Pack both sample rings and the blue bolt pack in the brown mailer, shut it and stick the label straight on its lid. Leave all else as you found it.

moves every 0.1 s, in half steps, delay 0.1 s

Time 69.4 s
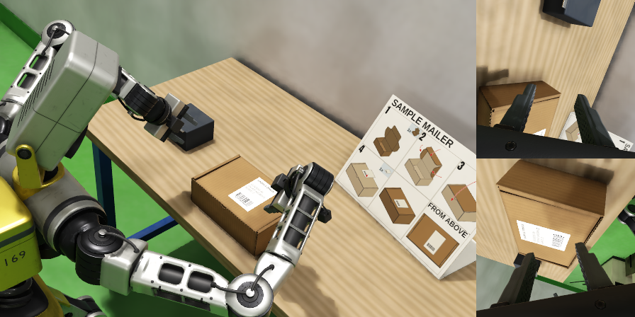C539 R542736511471579555456540419050e524719422 L486734569549574546554433551050e404683589

R519492480
hold
hold
hold
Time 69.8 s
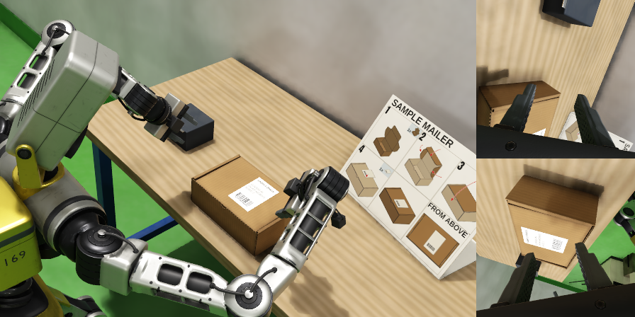C539 R547734506471579554456539419050e524718421 L486734569549574546554432551050e404683589

hold
hold
hold
hold
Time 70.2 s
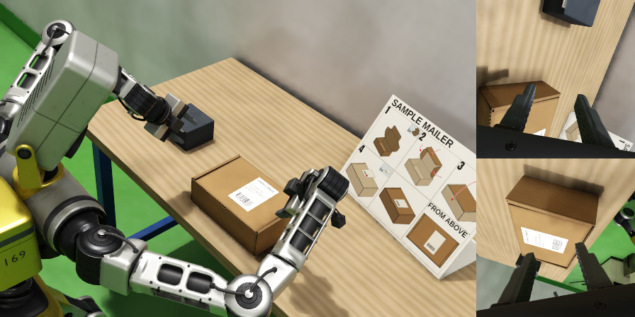C539 R547734506471579554456539419050e524718421 L486734569549574546554433551050e404683589

hold
hold
hold
hold
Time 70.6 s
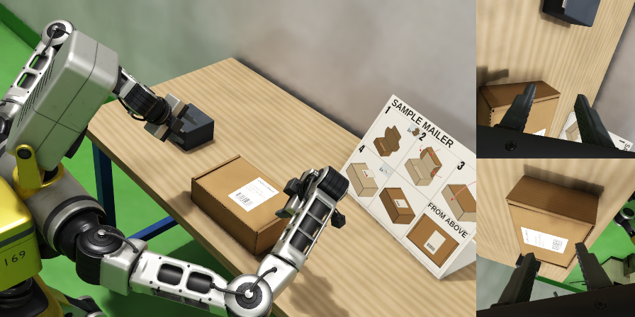C539 R547734506471579554456539419050e524718421 L486734569549574546554433551050e404683589

done
